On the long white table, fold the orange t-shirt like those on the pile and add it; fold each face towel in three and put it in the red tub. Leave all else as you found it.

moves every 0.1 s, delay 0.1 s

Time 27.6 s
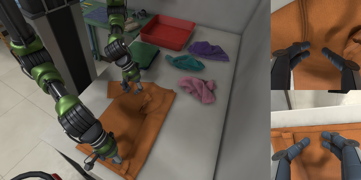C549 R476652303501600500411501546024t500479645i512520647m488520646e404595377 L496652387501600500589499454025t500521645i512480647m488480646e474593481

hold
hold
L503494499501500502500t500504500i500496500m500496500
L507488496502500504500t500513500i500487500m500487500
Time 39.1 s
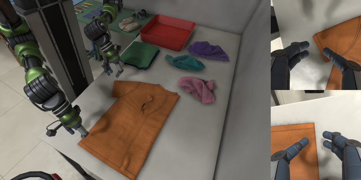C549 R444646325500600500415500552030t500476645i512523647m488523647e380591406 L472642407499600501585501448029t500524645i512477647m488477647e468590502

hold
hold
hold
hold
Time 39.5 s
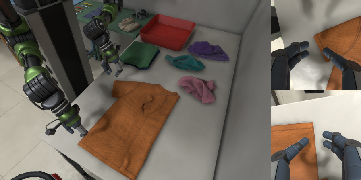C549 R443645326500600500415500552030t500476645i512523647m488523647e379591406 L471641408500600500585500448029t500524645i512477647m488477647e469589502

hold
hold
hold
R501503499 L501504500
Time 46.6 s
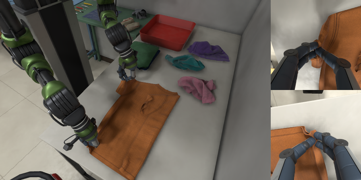C549 R455651318486599507416484552000t500491645i512504647m488505647e390595389 L489640397485599508584516448000t500507646i512496648m488495647e460594486

R507492496504500507500 L525480484504500507500
R507493496504500507500 L526483484504500507500
R508494496504500507500 L526485484504500507500
R508495496504500507500 L527489484504500507500
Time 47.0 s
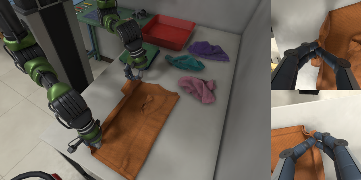C549 R457649317478597512418475551000t500491645i512504647m488505647e395595383 L498634392477597512582526449000t500507646i512496648m488495647e462595473

R508496496504500507500 L528491484504500507500
R508497496504500507500 L528495484504500507500
R508498496503500507500 L528498483504500507500
R508499496503500507500 L527501483504500507500
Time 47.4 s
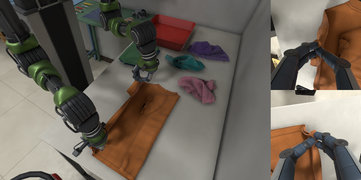C549 R460648315471594516420466550000t500491645i512504647m488505647e401595377 L507631387469594517580535450000t500507646i512496648m488495647e469595461

R507500496503500507500 L527504483504500507500
R507500495504500507500i500490495 L527507484504500507500
R507502496504500507500 L526510485503500507500
R507503496504500507500 L525513485503500507500
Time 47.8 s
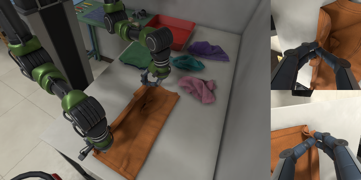C549 R462648314463591520423458548000t500491645i512504647m488505647e406594372 L515633381462590521576544452000t500507646i512496648m488495647e476593450

R507504497504500507500 L524516486503500507500
R506505497503500507500 L523518487504500507500
R506505497503500507500 L521520488504499507500
R505505497503500506500 L519521489503500506500
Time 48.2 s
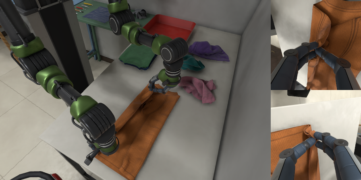C549 R464649312456586524427450546000t500491645i512504647m488505647e412593367 L523638376454585525572552454000t500507646i512496648m488494647e484589441

R505505498503500506500 L516521490503500506500
R504505499503500505500 L514520492502500505500
R503505499503500505500 L511519493502500505500
R502505499502500504500 L509517495502500504500
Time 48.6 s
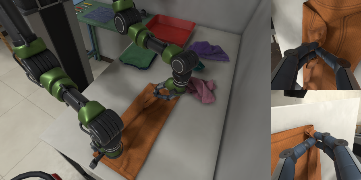C549 R466651311450582527431443545000t500491645i512504647m488505647e417591363 L529645373448581528568559456000t500507646i512496648m488494647e492584434

R502505499502500504500 L508515496502500504500
R502504500 L506513497
R501503500501500502500 L505510498501500502500
hold
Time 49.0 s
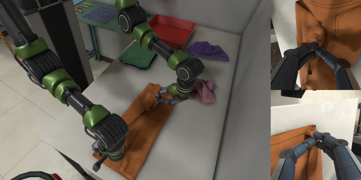C549 R467653311447580529433440543000t500491645i512504647m488505647e420589361 L531650371444578530565563458000t500507646i512496648m488494647e497580429

L501502500
hold
L499500501
hold
hold
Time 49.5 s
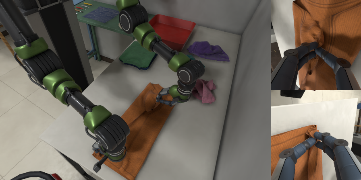C549 R467653311446579529434439543000t500491645i512504647m488505647e421589360 L532651371444577530565564458000t500507646i512496648m488494647e498578427

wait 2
R500499501499500498500t500509496i500493496m500494497 L500499501499499498500t500489495i500508496m500508496
R501498501498499496500t500500498i500503498m500503499 L500499501497499496500t500499497i500498498m500499498
R501498501497499493500t500490500i500513500m500513500 L500498501496500493500t500511499i500487499m500488499
R501497500496500492500t500487500i500516500m500516500 L500498501496500492500t500515500i500484500m500485500
R500498500495500492500t500487501i500515500m500515500 L500497500496500492500t500516500i500483500m500485500
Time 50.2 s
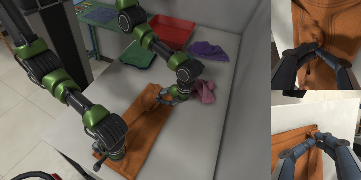C549 R467653311449581527431442544000t500490644i512507646m488508646e419590361 L532651371446580528567560457000t500508645i512493646m488493646e496580429

R500497500495500492500t500493500i500509500m500508500 L500498500496500492500t500508500i500491500m500492500
R501498500496500492500i500504500 L501498500496500492500m500497500
R501498500496500493500i500501500 L501498500496500493500
R501498501497500495500 L500498501497500495500
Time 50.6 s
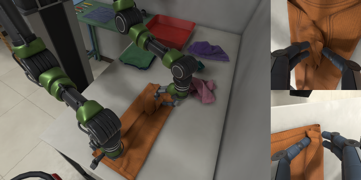C549 R468652311457587523426451546026t500478645i512521646m488521646e415592365 L532651371454586524572552454027t500523645i512479646m488479646e492583433

R500499501
hold
hold
hold
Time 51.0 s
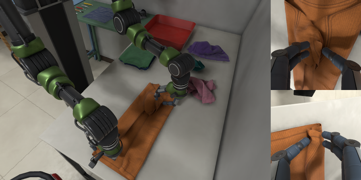C549 R468652310460589521424455547027t500478645i512521646m488521646e413592366 L533651371458588522575547453027t500523645i512479646m488479647e490585435

hold
R500499500498500496500 L500499500498500497500
R501499500496500492500 L501499500496500494500
R502499499493500487500 L502499499494500489500
R503499498491500483500 L503498499492500486500
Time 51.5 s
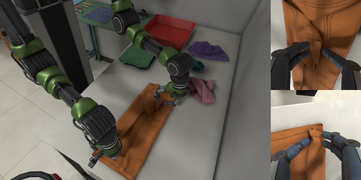C549 R468652310465592519422460548027t500478645i512521646m488521646e412593367 L533651370461590520576543452027t500523645i512479646m488479647e489586436

R505499497490500481500 L504498498491499484500
R508499496490500481500 L506498497491499483500
R511499494491500483500 L508499496491499482500
R513499492492499485500 L510499496491499482500
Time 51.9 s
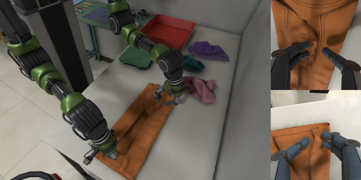C549 R471652309484598509416482551027t500478645i512521646m488521646e405595374 L535650369478597511583525450027t500523645i512479646m488479647e484589442

R515499491494498487500 L511498495491499483500
R516499491495497490500 L511497495492498485500
R515498493496497493500 L510495495494497489500
R513495494497497496500 L509493496497496494500
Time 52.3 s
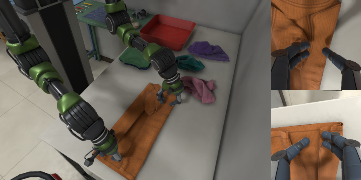C549 R476652305498600502414497550027t500478645i512521646m488521646e402595376 L539650367496600502586504450027t500523645i512479646m488479647e479592447

R511488497499496498500 L508488496498496497500
R510482498500496499500 L508483497499496499500
R509476500500496500500 L507479499500496500500
R506474501500496500500 L505477500500496500500
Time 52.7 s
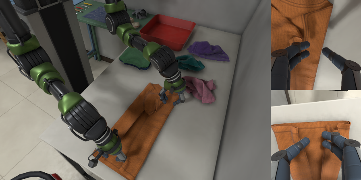C549 R480649304500600500412500547027t500478645i512521646m488521646e404595374 L542646366500600499589500453027t500523645i512479646m488479647e479591447

R504475502 L503479500
R502479502500497500500 L502482500500497500500
R501486502 L501488500
hold
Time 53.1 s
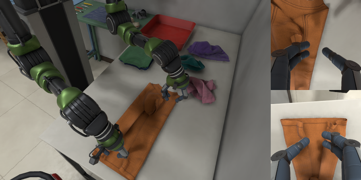C549 R482641304500600500410500543027t500478645i512521646m488521646e405594373 L543640365500600500590500457027t500523645i512479646m488479647e480591445

R500497501
hold
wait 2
B501500500
B508500500
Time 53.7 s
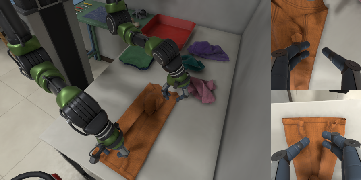C549 R482640304500600500410500543027t500478645i512521646m488521646e405594373 L544639365500600500590500457027t500523645i512479646m488479647e480591445

B520500500
B533500500
B542500500
B545500500
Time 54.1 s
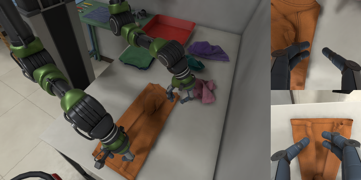C549 R488640299501600500410501543027t500478645i512521646m488521646e411594369 L550638360500600499590500457027t500523645i512479646m488479647e486591440

B541500500
B531500500
B516500500
hold
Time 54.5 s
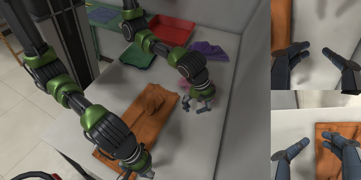C549 R502641288500600501410499543027t500478645i512521646m488521646e424594358 L564640349499600500590501457027t500523645i512479646m488479647e499591430

hold
hold
hold
hold
